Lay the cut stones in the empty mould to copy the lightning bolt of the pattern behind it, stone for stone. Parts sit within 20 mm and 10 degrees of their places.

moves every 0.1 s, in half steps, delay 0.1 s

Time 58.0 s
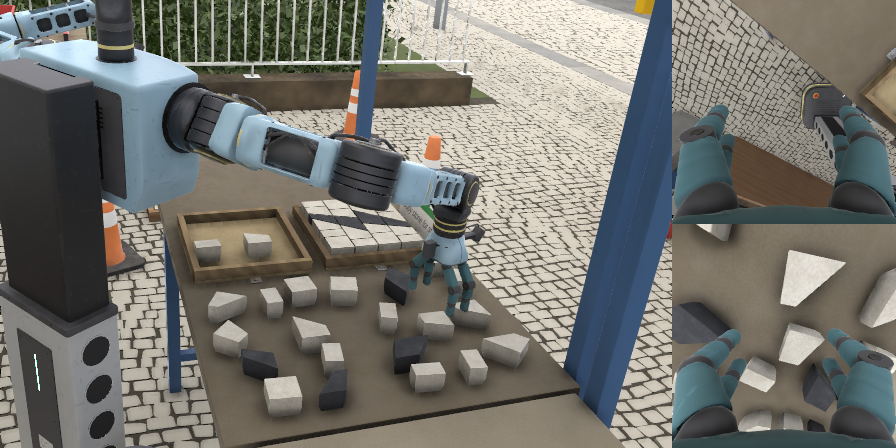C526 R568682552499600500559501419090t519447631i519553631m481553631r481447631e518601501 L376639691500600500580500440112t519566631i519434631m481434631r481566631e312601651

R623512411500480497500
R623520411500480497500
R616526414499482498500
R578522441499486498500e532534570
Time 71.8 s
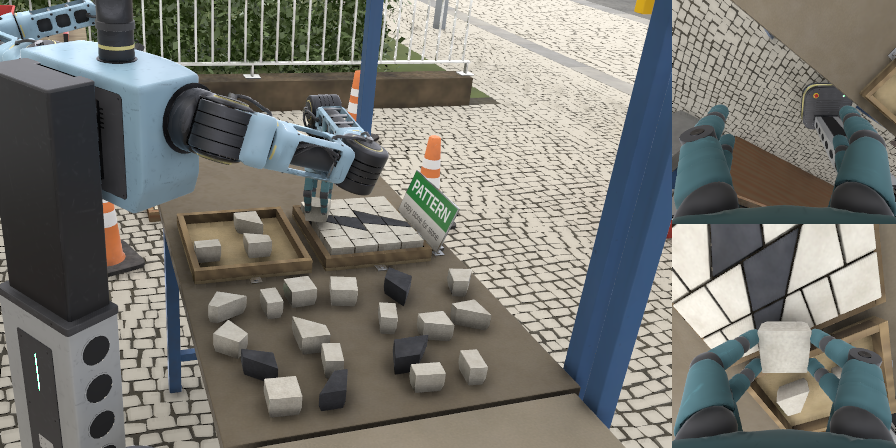C526 R497677646501600500497500400048t519469631i519533631m481533631r481469631e517624572 L376639691500600500580500440112t519566631i519434631m481434631r481566631e312601651

R362500562501442502500
R371500558501446502500
R410498538501462502500
R454498517
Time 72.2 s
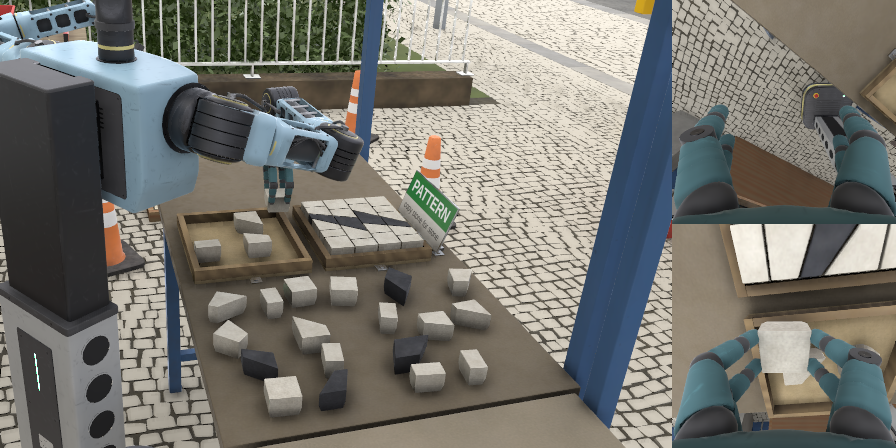C526 R474678655500600499529499404048t519469631i519533631m481533631r481469631e506624586 L375639691500600500580500440112t519566631i519434631m481434631r481566631e312601651

hold
hold
R502496496
hold
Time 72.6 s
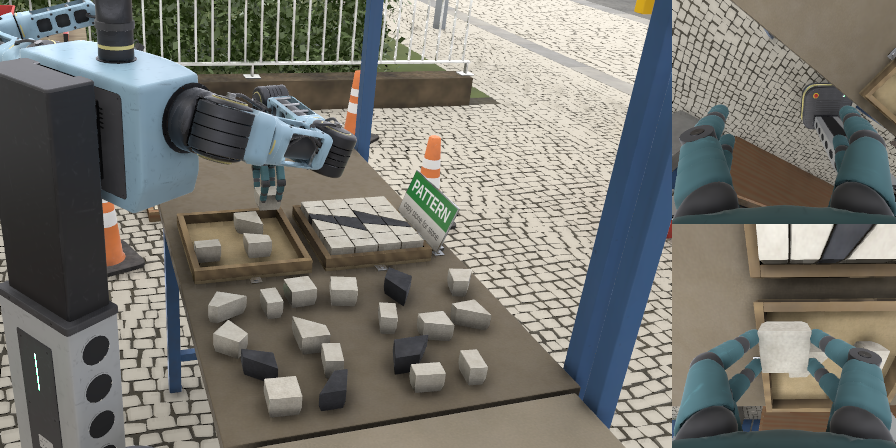C526 R473678656500600500531500405048t519469631i519533631m481533631r481469631e505624586 L376639691500600500580500440112t519566631i519434631m481434631r481566631e312601651

hold
hold
hold
hold
R503512497
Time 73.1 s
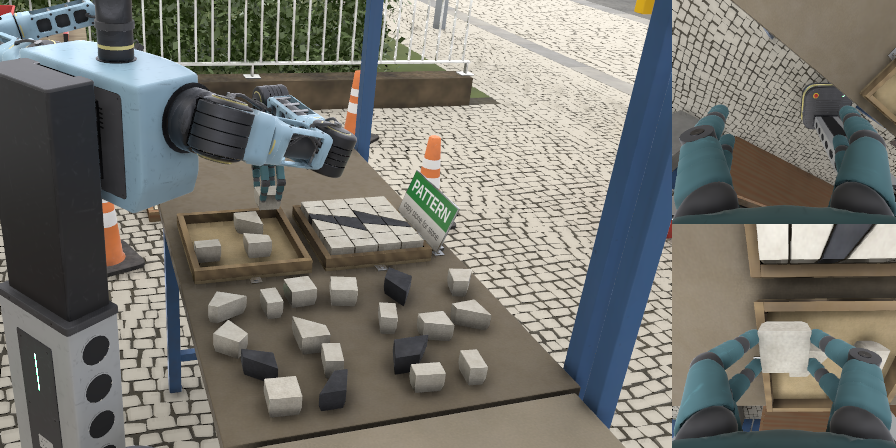C526 R473677656500600500531500405048t519469631i519533631m481533631r481469631e505624586 L376639691500600500580500440112t519566631i519434631m481434631r481566631e312601651

R502528499502498499500
R502546499
R500554497
R500548497500500500500
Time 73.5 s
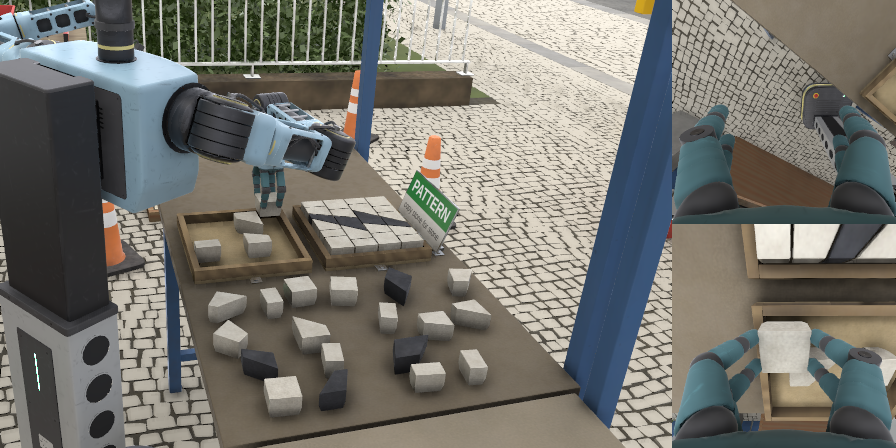C526 R473685656500600500532500405048t519469631i519533631m481533631r481469631e504626586 L376639691500600500580500440112t519566631i519434631m481434631r481566631e312601651

R500532497
R500516497
hold
hold
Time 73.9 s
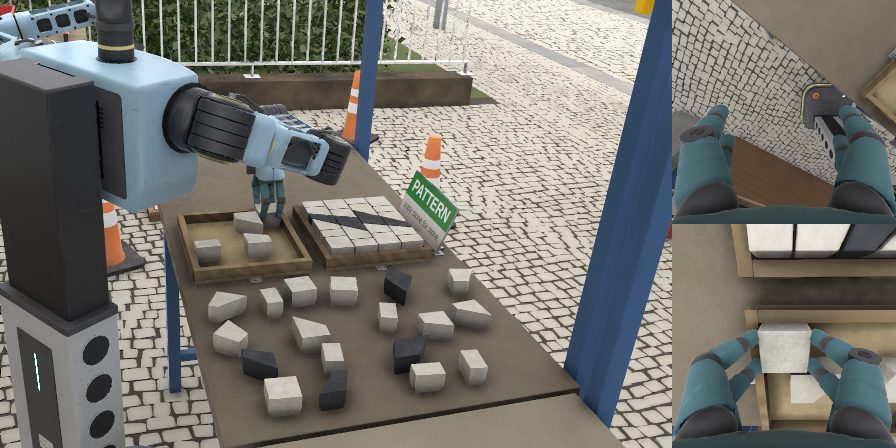C526 R473689656500600500532500405048t519469631i519533631m481533631r481469631e503628586 L376639691500600500580500440112t519566631i519434631m481434631r481566631e312601651

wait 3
R500498497500498500500t500508499i500487498m500487498r500512498
Rt500501500i500501500m500501500r500501500
Rt500498500i500502500m500502500r500498500
R500492497t500496500i500504500m500504500r500496500
